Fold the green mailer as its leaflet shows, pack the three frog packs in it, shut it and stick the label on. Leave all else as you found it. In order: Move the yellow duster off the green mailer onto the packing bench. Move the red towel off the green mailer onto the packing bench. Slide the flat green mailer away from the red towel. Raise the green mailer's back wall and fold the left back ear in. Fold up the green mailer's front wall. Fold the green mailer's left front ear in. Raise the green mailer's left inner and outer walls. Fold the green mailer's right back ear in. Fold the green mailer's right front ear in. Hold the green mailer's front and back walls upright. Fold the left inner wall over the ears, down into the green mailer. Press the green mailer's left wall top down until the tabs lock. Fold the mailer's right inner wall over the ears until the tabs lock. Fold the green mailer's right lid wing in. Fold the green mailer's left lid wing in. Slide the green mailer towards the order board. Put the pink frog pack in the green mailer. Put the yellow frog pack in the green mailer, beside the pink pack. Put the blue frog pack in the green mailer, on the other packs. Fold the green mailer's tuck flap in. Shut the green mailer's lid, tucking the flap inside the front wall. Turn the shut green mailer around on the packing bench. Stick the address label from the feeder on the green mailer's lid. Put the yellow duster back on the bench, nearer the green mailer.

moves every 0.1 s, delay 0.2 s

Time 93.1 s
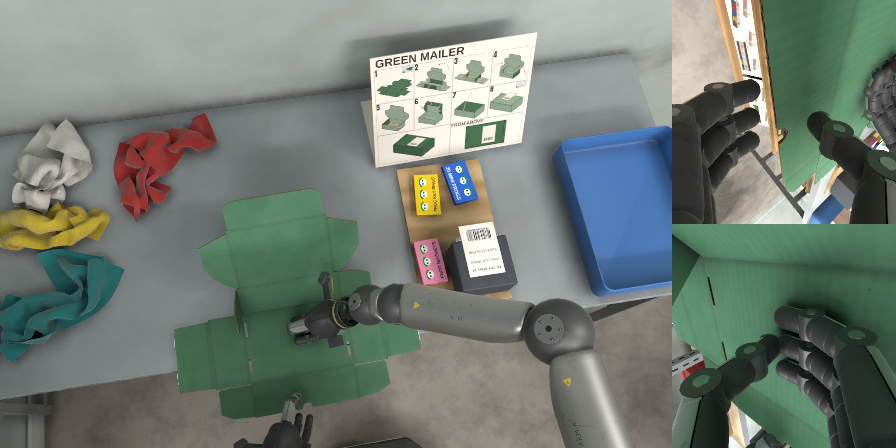C572 R479822296439579491576561521000t500489645i523502646m500502646r477499645e581719280 L480822256520574564498435576036t500527645i523474646m500474647r477474647e396737189

Rt500503499 L498468511
Rm500504501 L498468516m500504499e496481506
L497472522e498483512
Rt500502499 L496477527i500507499m500507498e500487515
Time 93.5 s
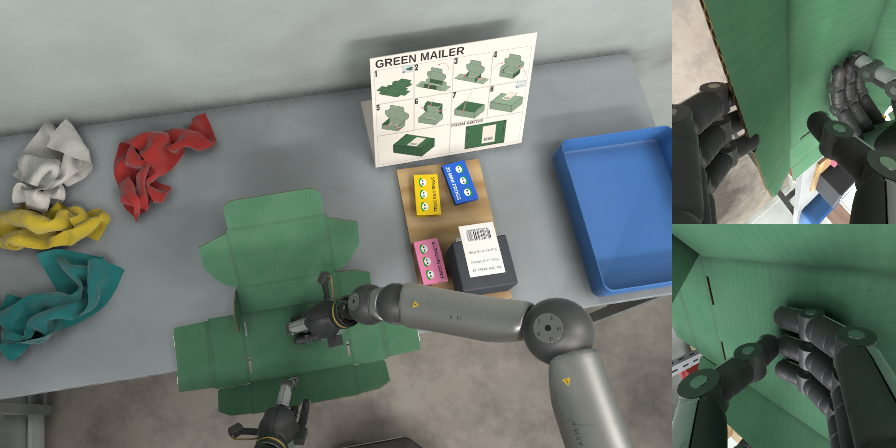C572 R479822296439579491576561521000t500488644i523502646m500501645r477498644e581719280 L478812264520574564498435576040t500527645i523470647m500470648r477473647e394731190

Rm500505501 L496485529i500509499m500507498e502492517
L496492530i500510499e504495519
Rt500502499 L496500529i500512498m500505499
L496504528i500513498m500501500
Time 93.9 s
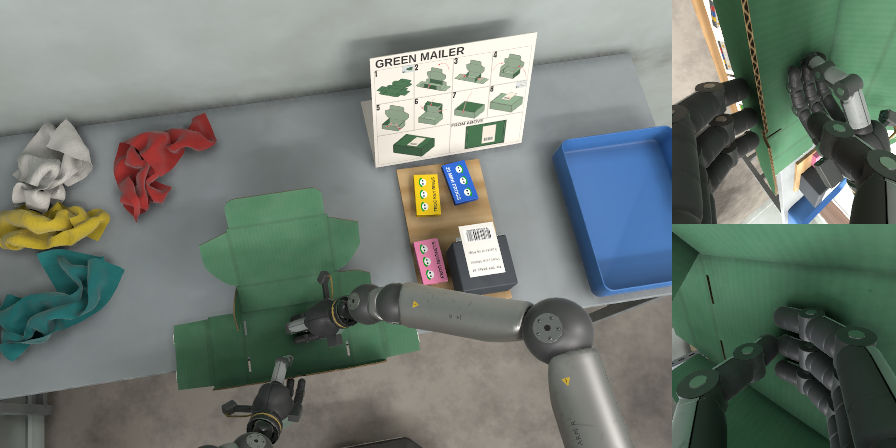C572 R479822296439579491576561521000t500488644i523502646m500501645r477498644e581719280 L476805273520575564498435576037t500527645i523467648m500473647r477473647e394725195

L498504518i500514497m500498501
Rm500506502 Li500514497
Rt500501499
L501499499
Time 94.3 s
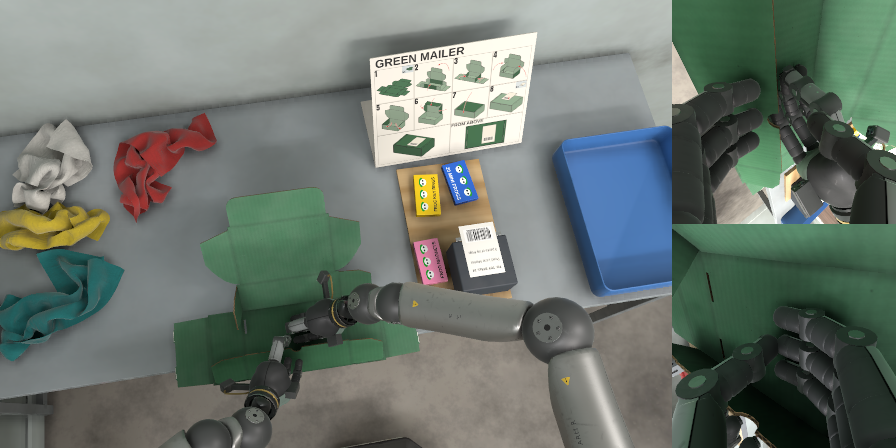C572 R479822296439579491576561521000t500488644i523502646m500501645r477498644e581719280 L475806283520575563498436577033t500527645i523474647m500476646r477473647e396725201

L503496487i500503500
L506493474t500501500i500501500m500499500
L508500464t500505500i500493501m500495500r500496500
L506507459500500499500t500501500i500494501m500499500r500500499
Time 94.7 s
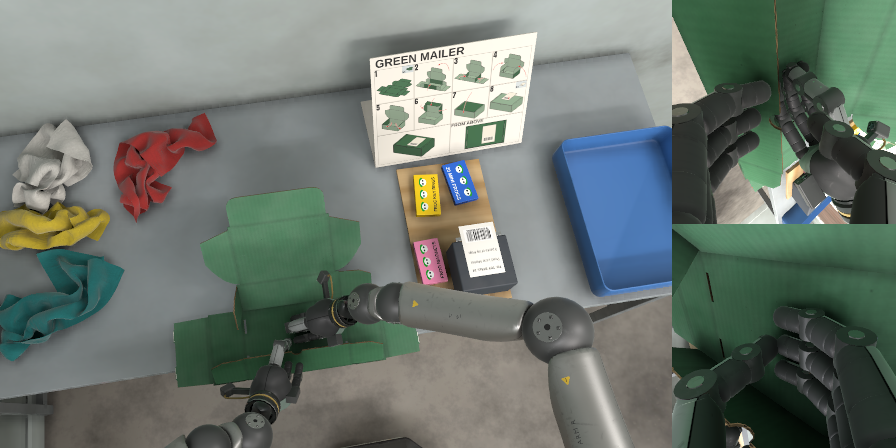C572 R479822296439579491576561521000t500487644i523502646m500501645r477498644e581719280 L475804279520575564498435576035t500527645i523482645m500475647r477473647e395725200

L496502465497498493500t500503500i500491501m500497500r500497500
Rm500507502 L486491473495496487500t500506500i500489501m500494500r500495500
Rt500501499 L481486476493496483500t500509500i500487501m500491500r500491500
L481486477492495483500t500501500i500498501m500499500r500499500
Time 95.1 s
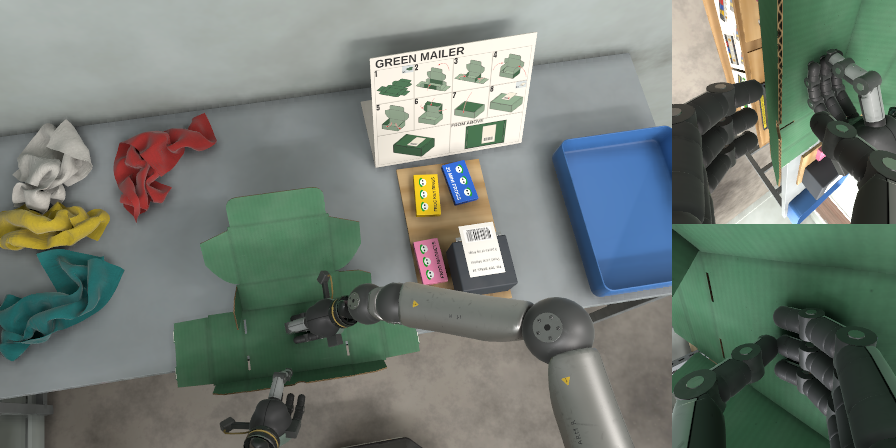C572 R479822296439579491576561521000t500487644i523502646m500501645r477498644e581719280 L475805264524575562492438578041t500530645i523474646m500471647r477471647e393725188

L486491481491493485500t500501500i500498500m500499500r500499500
L492495486490491487500t500504500i500497500m500497500r500497500
L495497489490490488500t500508500i500492500m500492500r500492500
L495497489490490488500t500511500i500490500m500490500r500490500
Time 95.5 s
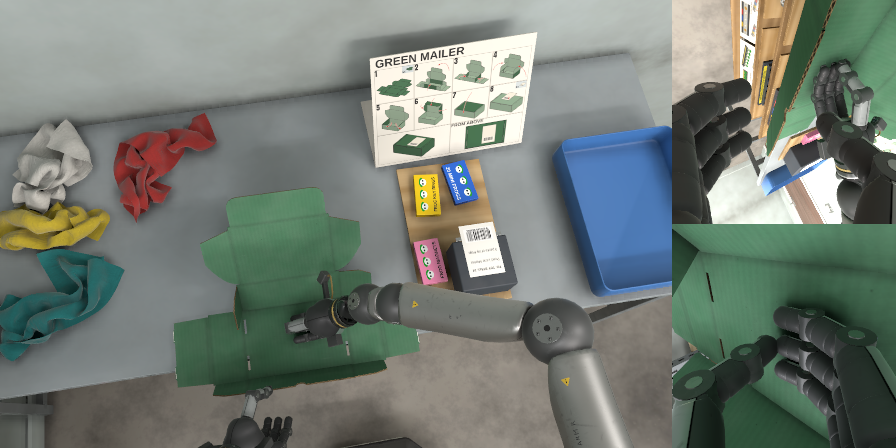C572 R479822296439579491576561521000t500487643i523502646m500501645r477498644e581719280 L468800255536575556471452583050t500534645i523467647m500467647r477467647e391715169

L494497488490490488500t500512500i500489500m500489500r500489500
L494497488490490489500t500512500i500488500m500489500r500488500
L494498488489490489500t500512500i500488500m500488500r500488500
Rt500501500 L495498489489490488500t500512500i500488500m500488500r500488500
